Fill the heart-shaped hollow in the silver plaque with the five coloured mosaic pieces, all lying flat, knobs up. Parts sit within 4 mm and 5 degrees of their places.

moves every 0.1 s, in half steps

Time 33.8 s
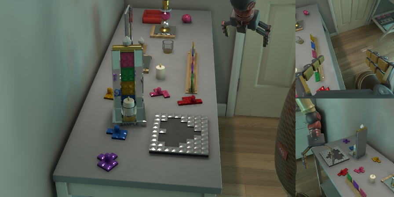C532 R593658608526576559591502459132e611514530

R502496499500500500460
R494490499500494500460
R484480498500486500460
R468472499498476501500
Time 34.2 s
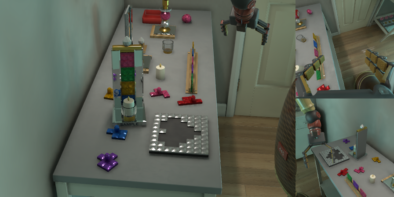C532 R591656608522576561593501464128e611513529

R450470499498466501460
R436476501498460501460
R431482500498458501460
R430488498496460501460
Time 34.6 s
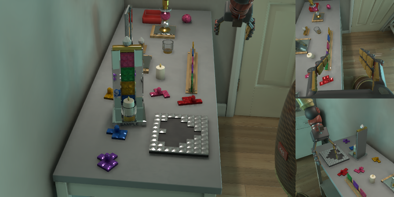C532 R578652609505577563600501491094e614510525

R430490498496460501461
R430492498498458501500
R431494497498458501500
R431496497498458501500
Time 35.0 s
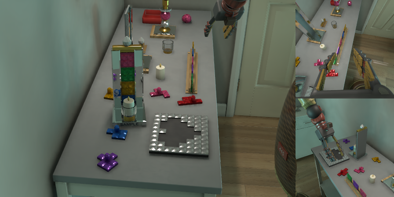C532 R563651608487578561598500520060e614510525

R430494498497458502500
R431496497496458501500
R431494497497460499500
R430496495497460499500
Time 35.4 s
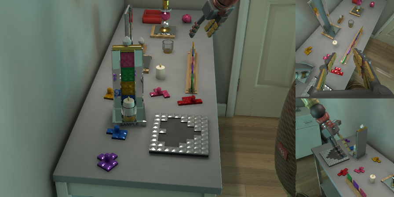C532 R548651608472580553589500546060e613512526

R430496495498458501500
R432496494498458501500
R433494496498458501500
R432494494497458499500
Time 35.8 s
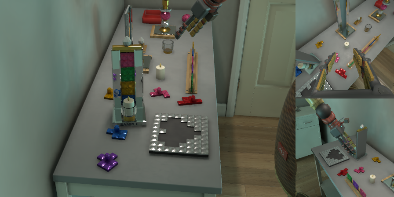C532 R534651607458581542571500570060e612517528

R432494494499458498500
R430494495499458498500
R432496494497458499500
R432496494498458501500
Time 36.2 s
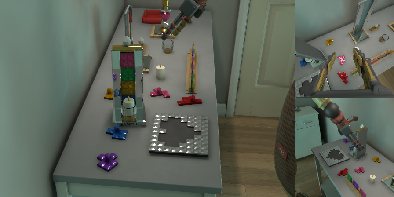C532 R519651606450582527548500588060e609523531

R434494493498460501500
R434494493500460500500
R434494493500458500500
R434496493499458498500
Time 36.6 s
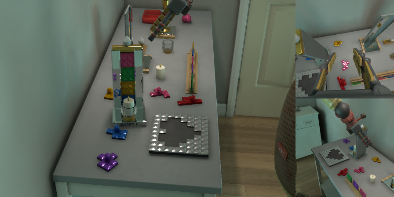C532 R506650605445583512521500598060e603528537

R435496495499460498500
R435494495500460500500
R436496494500458500500
R438494493500458500500
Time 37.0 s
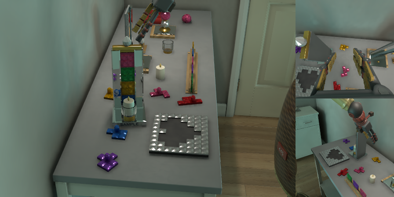C532 R492650604446584495492500600060e594535544

R439496494502460499500
R438496493502460499500
R436496494500460500500
R436498494500460500500
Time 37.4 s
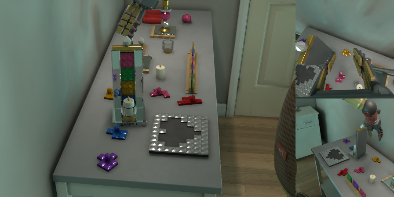C532 R478650603451585481464500593060e584544551

R437502495502460499500
R440502496502460499500
R443506494502462499500
R456508495501470502500
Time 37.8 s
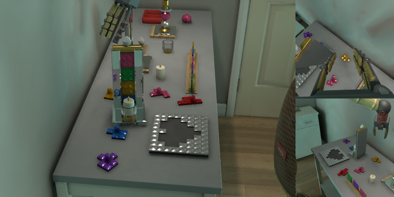C532 R466652603460586469440501580060e572559558

R472508494501478502500
R488502496501488502500
R498498497
Re493530507
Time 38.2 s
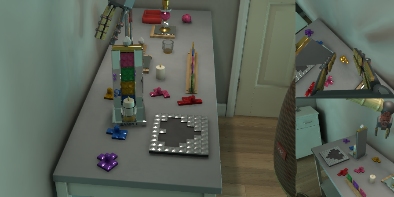C532 R463653602462586466434500575060e568566560

hold
hold
R503498498
R503504498e494526506
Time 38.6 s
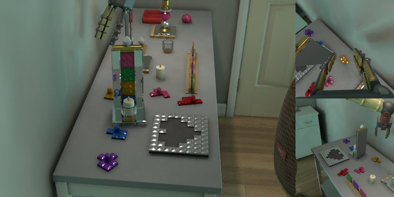C532 R463654602461586466434500575060e568566560

R503516498e494540506
R503532498e493554507
R502542496e493562504
R502550496e493568504
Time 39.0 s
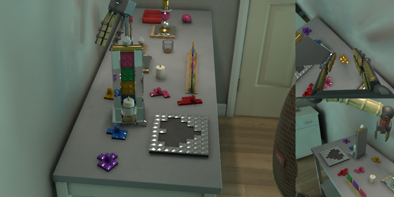C532 R463661602461586466434500575060e568573560

R503558498e492572505
R503550498e493566507
R503542498e493560504
R503536498e493556504
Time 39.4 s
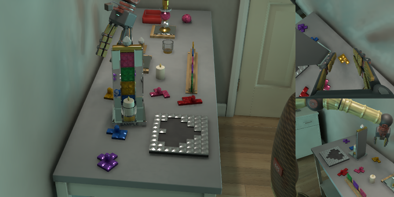C532 R463673602461586466434500575060e568584560

R503534498e493556504
R503534498e493556504
R503540498e493558504
R503540498e492556505
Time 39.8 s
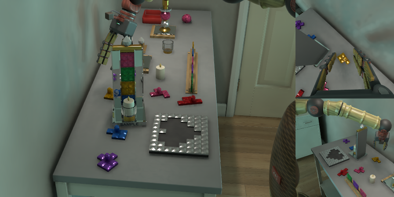C532 R463681602461586466434500575060e568592560

R502532499e492552505
R502526499e493548504
R503528498e493548504
R504528495e493546504
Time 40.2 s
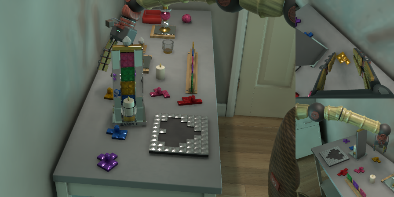C532 R463688602461586466434500575060e568600560

R502524496e494546502
R503514498e495540503
R503504498
hold
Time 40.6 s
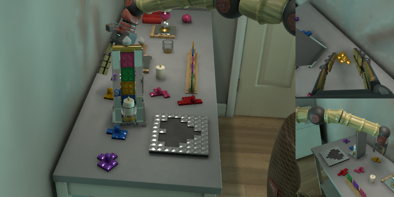C532 R463691602461586466434500575060e568605560

hold
hold
hold
R503510501500500500474
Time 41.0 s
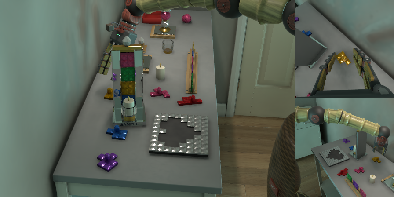C532 R463691602461586466434500575060e568605560

R504524499
R506546501
R504556499
R504554499
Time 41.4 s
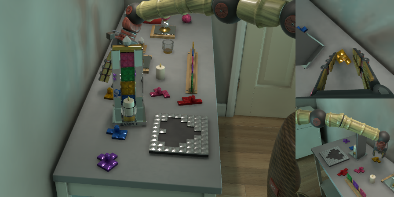C532 R463701603462586466434500575051e567609561

R503540498
R503522498
R503512498498500501461
R502502499
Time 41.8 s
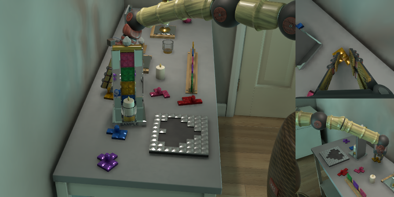C532 R463706603461585465434500575027e566613562

R502500499
hold
hold
hold
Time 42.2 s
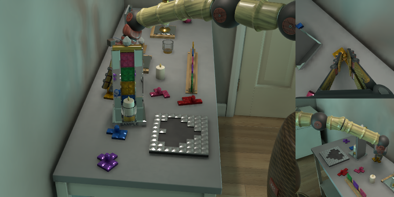C532 R463707603461585465434501575016e566614562

hold
R503470498
R505446497
R511438495503508501500
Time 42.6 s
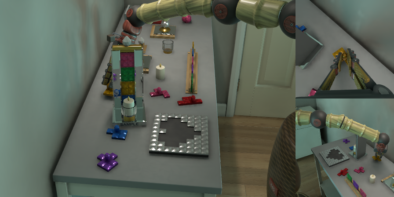C532 R463701603461585466434500575016e567610562

R521456491502518499500
R532462494500528500500
R544462498498536501500
R557470499498540501500
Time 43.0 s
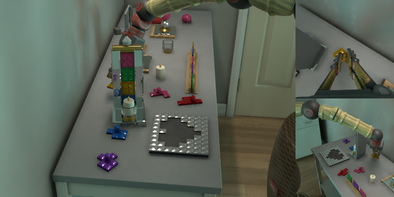C532 R470694602454585474452500587016e574596557

R563486497498540501500
R563494497500540500500
R563496497500540500500
R562492496499540503500
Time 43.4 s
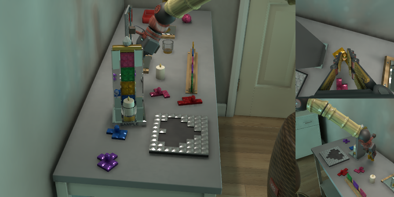C532 R483693602447584488478500598016e585583550

R563492495499540503500
R563494495499540503500
R561494491501540502500
R561496487501540502500e536470460
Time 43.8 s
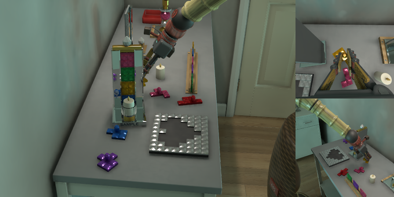C532 R495692601444583504507500600016e594574542

R560494482501540502500e535472458
R560496478499540503500e534474457
R555492474499540503500e529472457
R550496467500540500500
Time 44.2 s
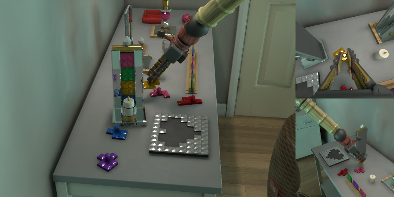C532 R506692597445581520535501594016e603568532

R544494462500540500500
R540496455500540500500
R535496451500540500500
R529498445500540500500
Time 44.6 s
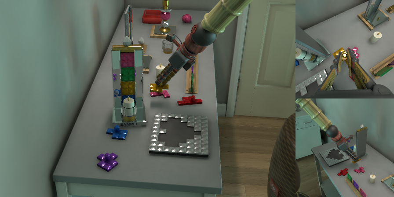C532 R514691588453581535560501580016e604558525

R523498444500540500500
R518498443499540498500
R515498442499540498500
R514500441499540498500
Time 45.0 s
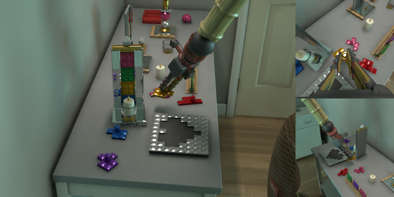C532 R517691577465581546580501560016e596549520

R511498440499540498500
R507496441499540498500
R505496442498540497500
R502498441496540498500
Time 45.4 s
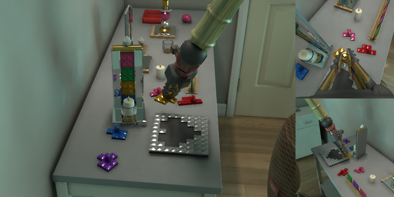C532 R519691565480582553594500535016e590547513

R500498441497540499500
R498498442497540499500
R497496440497540499500
R497496440496540501500
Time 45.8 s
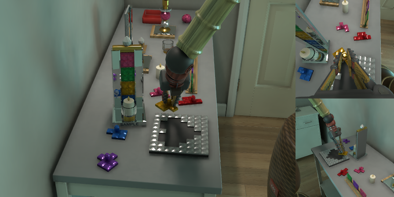C532 R519691553496583555600500507016e584549506

R495496441496540501500
R496498443496540501500
R495498444496542501500
R492500443497542502500
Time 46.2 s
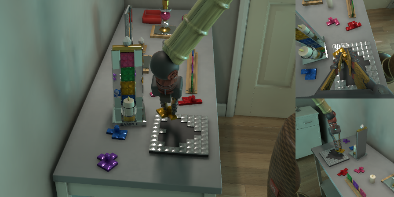C532 R519691541512585552598500479016e578551501

R493500445498540501500
R495502444498540501500
R496502446498540501500
R497506447498538501500
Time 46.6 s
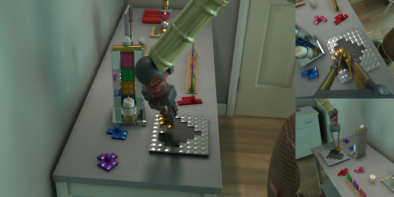C532 R517692530525585546588500452016e572556497

R498510453498536501500
R502512466498528501500
R503508479498520501500
R505504492
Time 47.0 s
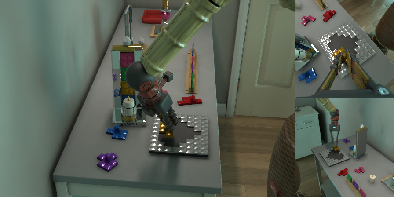C532 R518695523533586540578500437016e568559496

hold
hold
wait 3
R503496501
R503494501
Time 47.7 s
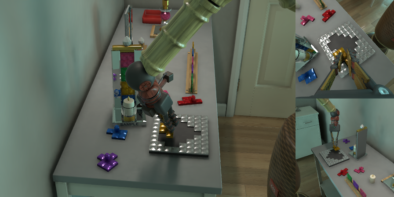C532 R518695523532586540578500437016e568559496

hold
hold
hold
R499510496501502502500
